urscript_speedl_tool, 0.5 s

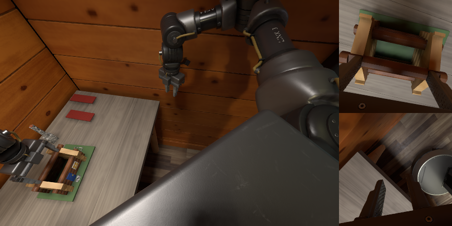R 9 493 475, 0 100 0, 78 0 -62, 36. L -482 553 142, 0 100 0, 9 0 100, 110. Base. Camera 1501, 0 82 57, 100 0 0

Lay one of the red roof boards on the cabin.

speedl(in_tool([0.000, 0.000, 0.000, 0.00, 0.00, 0.00]), a=5) # right
rq_move(172) # right
speedl(in_tool([0.008, 0.006, -0.059, 0.00, 0.00, 0.00]), a=5) # left
rq_move(0) # left
set_base([0.000, 0.000, 0.000])
